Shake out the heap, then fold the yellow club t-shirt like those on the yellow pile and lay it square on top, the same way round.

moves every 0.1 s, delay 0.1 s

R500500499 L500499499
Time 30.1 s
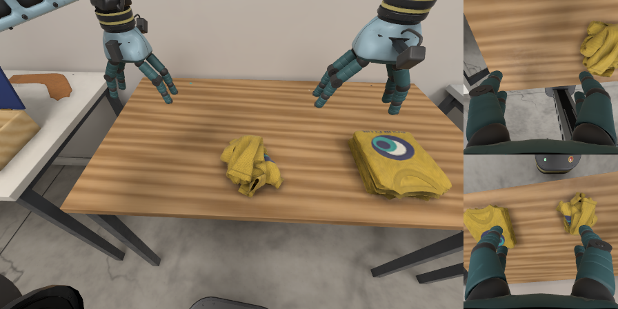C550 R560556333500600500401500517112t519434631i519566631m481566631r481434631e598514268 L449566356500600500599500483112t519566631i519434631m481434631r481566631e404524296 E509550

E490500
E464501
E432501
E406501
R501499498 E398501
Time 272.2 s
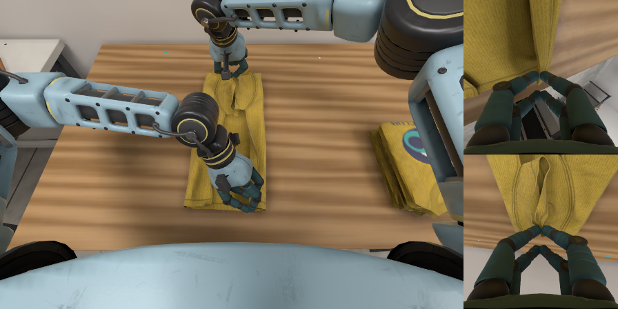C562 R500599371516591537401515505000t518493632i519509631m481504632r481493632e549531304 L509610281543583465588452495000t518506632i519490631m481495632r481505632e409555300 E500562

R482524499 L493509499501499493500
R484524499502500499500 L493510499500499494500
R487523499502500499500 L494510500500500494500
R490519499 L496508499500500496500
R493515499501500499500 L498506499501500497500
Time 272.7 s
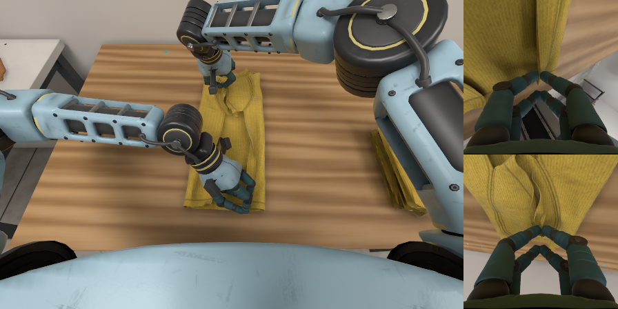C562 R493608372517590539402517505000t518493632i519509631m481504632r481493632e541538304 L507614281551579466583444496000t518506632i519490631m481495632r481505632e403559295 E500562

hold
R499504499
hold
hold
hold
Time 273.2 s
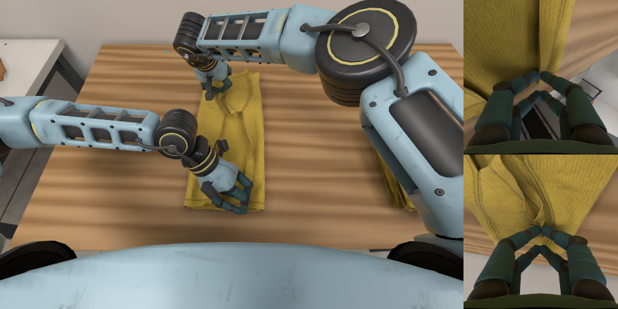C562 R492611372518590540402518505000t518493632i519509631m481504632r481493632e539540304 L506615281552578466582443495000t518506632i519490631m481495632r481505632e402559295 E500562

hold
hold
R502500499
L502500499
hold
hold
R502499498
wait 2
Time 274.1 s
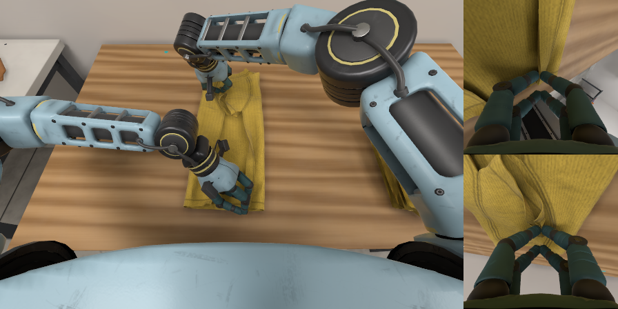C562 R492612372518590540402518505000t518493632i519509631m481504632r481493632e540540304 L506615281552578466582443495000t518506632i519490631m481495632r481505632e403559295 E500562

R501499499
R500499499
R498499499 L498499499
R496499499t500514493i500480490m500481488r500519489 L497498499t500485493i500520490m500520489r500480488
R496499499t500505496i500491495m500492494r500509494 L497496499t500495496i500510495m500508494r500491494
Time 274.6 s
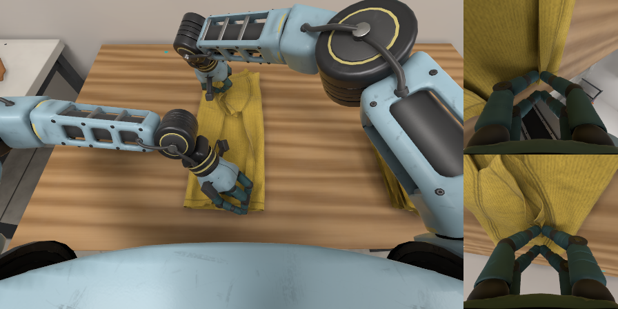C562 R492611372518590540402518505000t518493632i519509631m481504632r481493632e539540304 L506615281552578466582443495000t518506632i519490631m481495632r481505632e402559295 E500562

R496499499t500492499i500505499m500509498r500493498 L498494500t500508499i500496499m500492498r500508498
Rt500486499i500512499m500517499r500486499 L499494500t500515499i500489500m500485499r500515499
Rt500486500i500515500 Lt501515500i500487500m500485500r500515500
Ri500511501r500490501 L501498499
Rt500497500 Lt500503500i500496500
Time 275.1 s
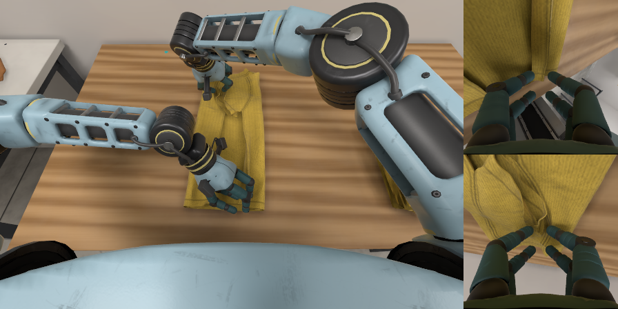C562 R490611372518590540402518505025t518479631i519520631m481519631r481481631e538540303 L505613281552578466582443495025t519521631i519480631m481481631r481519631e401558294 E500562

Ri500501500 Lm500498500
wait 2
R500490499 L496493499
R499480499 L490487499
R498471499500498500500 L482480499500499500500
R498468498499497500500 L476477500499497502500
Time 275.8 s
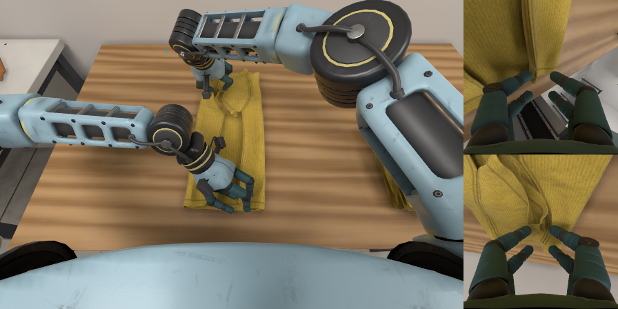C562 R490608372518590540402517505026t518478631i519521631m481521631r481480631e538538303 L503611281553578466582443495026t518521631i519479631m481479631r481521631e398557292 E500562

R502471497498492499500 L473477504499492505500
R508476496496488499500 L471479508499488509500e480479482
R515482494495485499500 L471482513499485511500
R521484493494484499500 L472484517499484513500
R526487491494483498500 L473486522499483513500
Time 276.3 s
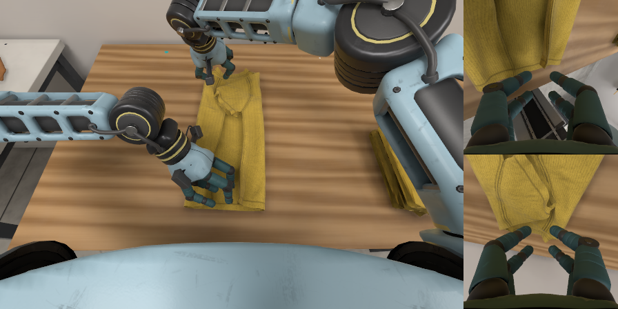C562 R492598371514591538402518491026t518478631i519521631m481521631r481480631e546531304 L492603285550582473586450507026t518521631i519479631m481479631r481521631e390550285 E500562

R530488489494483498500 L474487525499483513500
R534490488494483498500 L475488528499482513500
R536491487494483499500 L476489531499482513500
R537493486494483499500 L477490533499482513500
R538493486494483499500 L478491533499483513500
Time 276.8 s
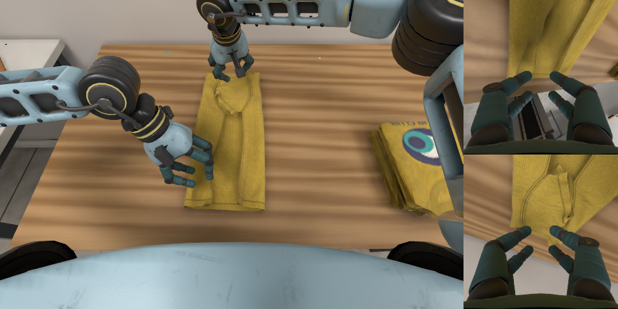C562 R504594367507594534408519466026t518478631i519521631m481521631r481480631e563526304 L481598296540590482589466530026t518521631i519479631m481479631r481521631e387545281 E500562

R537494486494483498500 L479492533499483513500
R536495486494483498500 L479493532499482513500
R534496487494482498500 L479493531499482512500
R531496487494482498500 L479493530500481510500
R529496487495482499500 L479493530501480508500e501492500
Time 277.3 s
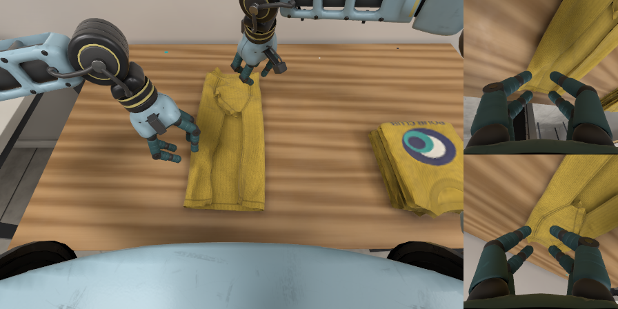C562 R518592361502596527419517444026t518478631i519521631m481521631r481479631e579525300 L472595310528595489584481551026t518521631i519479631m481479631r481521631e388542282 E500562

R528496487496482499500 L479494529501480506500e501491499
R528496487496482499500 L479494530501479505500e501492499
R528496488496482499500 L480494530501479505500e501494500
R528496488496483499500 L481494530501479505500
R527497488496483499500 L481494530501479505500
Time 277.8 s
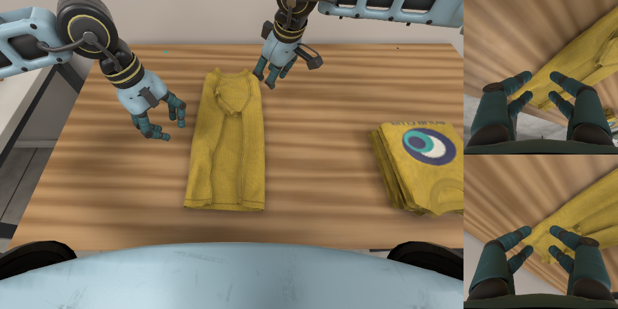C562 R529591356497598521436514424026t518478631i519521631m481521631r481479631e591525295 L463593322523597497567487573026t518521631i519479631m481479631r481521631e387539282 E500562

R527497487496482499500 L482494531501479505500
R527498486496482499500 L482495531502479505500
R527498486496482499500 L483495532502479505500
R527498486496482499500 L483496532502480505500
R525498487497483499500 L485497531501481504500
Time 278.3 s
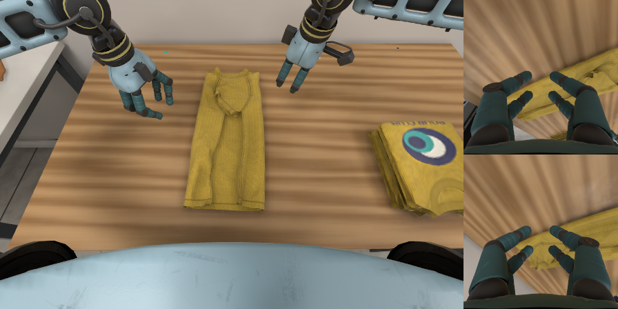C562 R540590351493599515457511410026t518478631i519521631m481521631r481479631e600527290 L456591335516599503543490589026t518521631i519479631m481479631r481521631e389538284 E500562

R522498488497485499500 L487497528501482504500
R518499490497488499500 L490498523501485503500
R514499492498490499500 L492498517501488503500
R509500495 L495499510
hold
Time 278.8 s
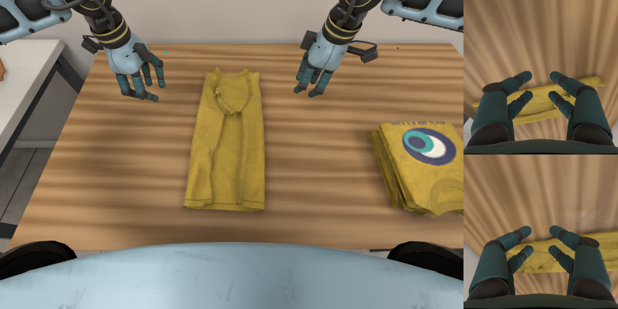C562 R548589347492599510475508403026t518478631i519521631m481521631r481479631e605529286 L451590346510599507523491597026t518521631i519479631m481479631r481521631e392537287 E500562

L499499501
hold
hold
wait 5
R497499503500501501500 L503500504500498499500
R494499508500503502500 L507500510500495498500
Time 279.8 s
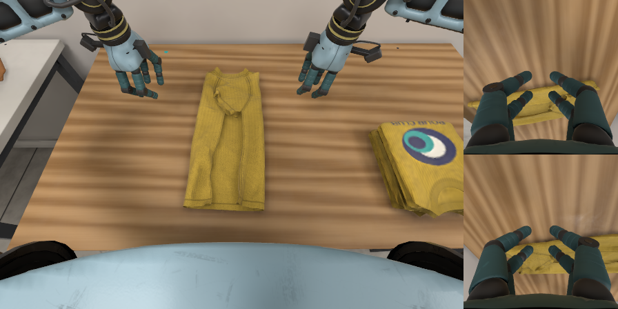C562 R548589347492599510477507403026t518478631i519521631m481521631r481479631e605529286 L451590347510599508521491597026t518521631i519479631m481479631r481521631e393537287 E500562

R490500515501506503500 L513500518500491496500
R487501521501508504500r500499500 L517500523500488495500
R484501526502510506500 L521501528501484493500
R481502528502511507500 L523502531501482492500
R480502529503511507500 L524502533501481492500
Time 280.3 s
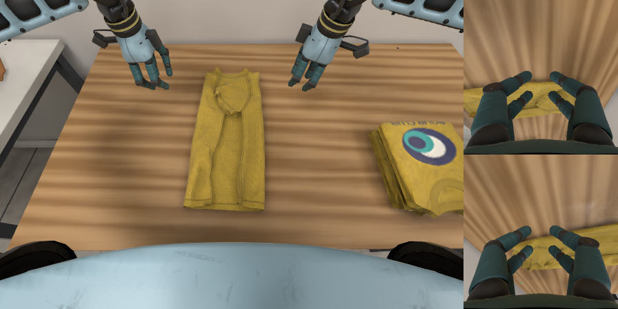C562 R543590355487598512466506406026t518478631i519521631m481521631r481479631e600530291 L457590357515598509504490599026t518521631i519479631m481479631r481521631e399537293 E500562

R479503529503511507500 L525503533501481492500
R479505529503512507500 L525504532501481492500
R479506528503512507500m500501500 L525505531501481491500t500501500i500499500m500499500
R479507527503512507500e478506514 L525506529501481491500
R479507527503512508500e478506513 L525507528501481491500
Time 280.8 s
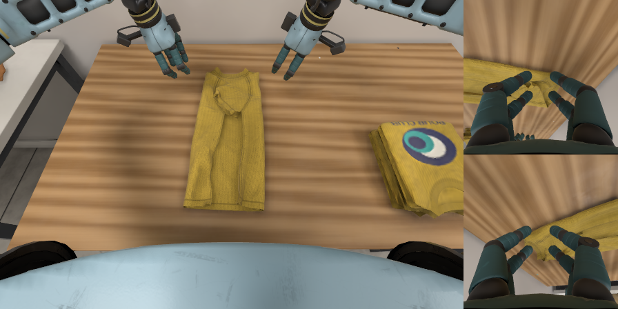C562 R534592368480596517451505413026t518478631i519521631m481521631r481479631e592533297 L468592370523596514477491597027t518522631i519479631m481478631r481521631e409540300 E500562

R479508526503512508500 L524508527501481492500
R479510526503512507500 L524510526501481492500
R478511525503512507500 L524511525501480492500
R478512524503512507500t500499500i500501500r500499500 L524512524501480491500r500501500
R478513523503512507500 L524512523501480491500
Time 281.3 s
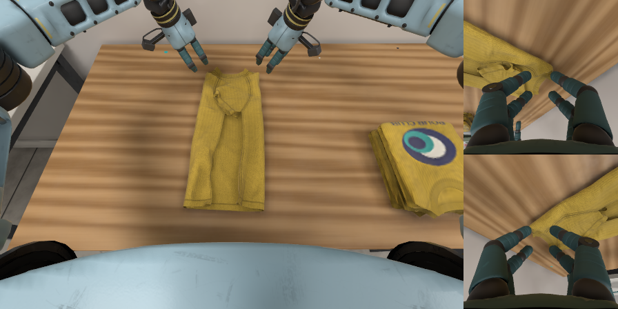C562 R526596379474594524436502423026t518478631i519521631m481522631r481478631e583536302 L478596381529593522451495587028t518522631i519478631m481478631r481521631e420543304 E500562

R478515523503512507500 L524514522500482492500
R479521521503509505500 L522520520500486494500
R481526519 L520526517
R484528515502503502500 L516528513501496498500
R488525510 L512526509
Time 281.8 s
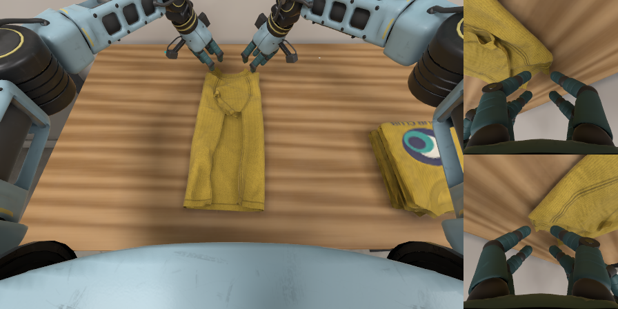C562 R518605388471591529428499430028t518478631i519522631m481522631r481478631e572543305 L486605389532591526436500577028t518522631i519478631m481478631r481522631e432549307 E500562

R492517505 L508517505
L504509501
R499503499
hold
hold
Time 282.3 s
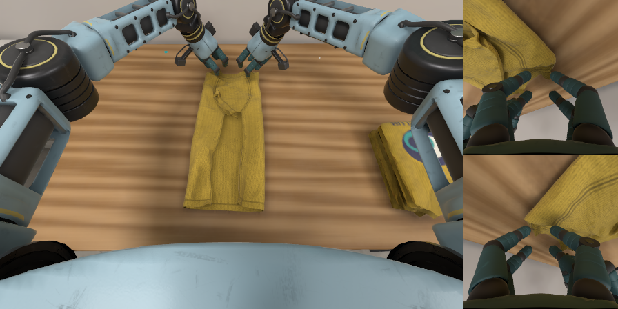C562 R516610389471591530428500431028t518478631i519522631m481522631r481478631e569546306 L488609391533591527436500577028t518522631i519478631m481478631r481522631e436551308 E500562

hold
hold
hold
L499499498
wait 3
R502499499i500501500m500501500 L498499499i500499500m500499500
R504499500t500499500i500502500m500502500r500499500 L496499500t500502500i500498500m500498500r500502500
R507499501 L494500501
R508499502t500498500i500502500m500503500r500497500 L493500502t500503500i500497500m500497500r500503500
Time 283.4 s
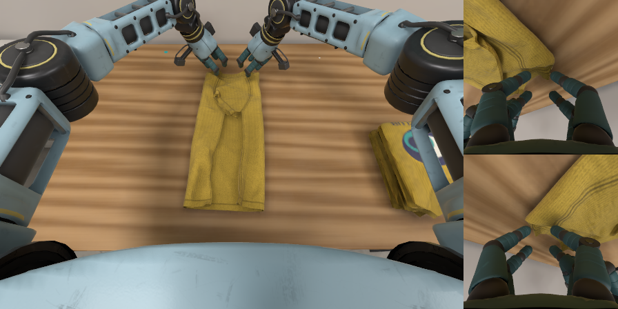C562 R516610390471591530428500431029t518477631i519523631m481523631r481477631e569546306 L487609391533591527436500577030t518523631i519477631m481477631r481523631e436551308 E500562

R508500502t500498500i500502500m500502500 L494501502i500498500m500498500
R507501501 L494502502
R505502500 L496504501
R503503499 L497505499
R501505499 L499506498
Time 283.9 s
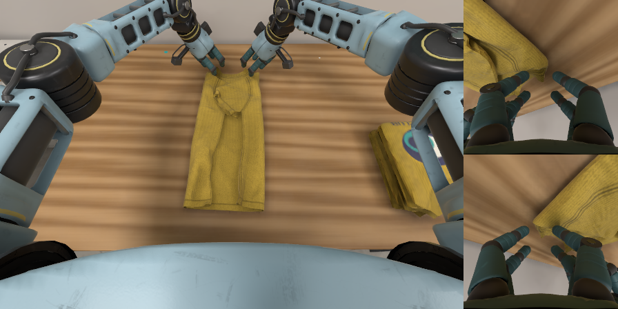C562 R519610391471591530428500431034t518475631i519525631m481525631r481475631e569547306 L485611393533591527436500577034t518525631i519475631m481475631r481525631e437552307 E500562

R500508498 L499507498
R500510498 L500508498
R500510498 L500509498
R501509498 L500508498
R500507498 L500506498
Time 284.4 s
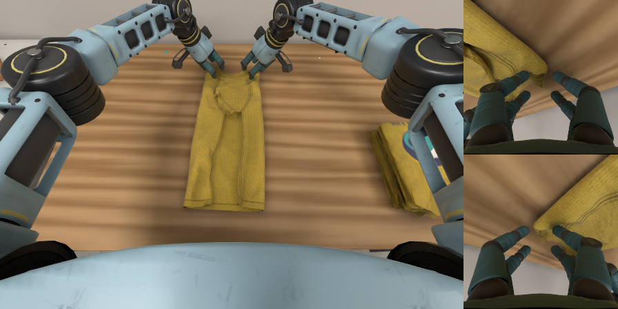C562 R519614391471591530428500431034t518475631i519525631m481525631r481475631e569549306 L485614393533591527436500577034t518525631i519475631m481475631r481525631e438554307 E500562

R500505498 L500503498
hold
hold
hold
hold
hold
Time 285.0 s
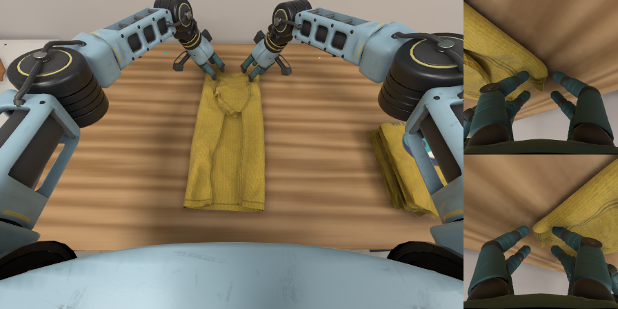C562 R519616391471591530428500431034t518475631i519525631m481525631r481475631e569550306 L485615393533591527436500577034t518525631i519475631m481475631r481525631e438555307 E500562

hold
hold
Ri500500501
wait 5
Ri500500499
hold
hold
hold
L500500498
hold
R500500499 L500501498
hold
R500500498t500505500i500496500m500495500r500506500 L500501498t500495500i500505500m500506500r500494500
R499499497 L501500497
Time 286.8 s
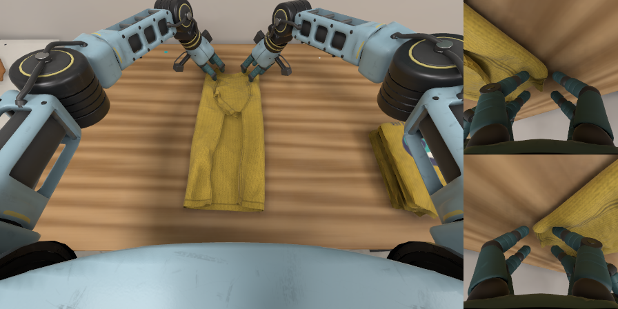C562 R519616391471591530428500431033t518476631i519525631m481524631r481475631e568550306 L485616393533591527436500577033t518525631i519475631m481475631r481525631e439555307 E500562

R498499496m500495500 L501500496t500495500i500505500r500494500
Rt500505500i500496500m500495500r500506500 L501499496t500495500i500505500m500506500r500494500
R498499496t500505500i500496500m500495500r500506500 L501499496t500495500i500505500m500506500r500494500
R498500497t500505500i500496500m500495500r500506500 L502500496t500495500i500505500r500494500
R498500496t500505500i500496500m500495500r500506500 L502500496t500495500i500505500m500506500r500494500
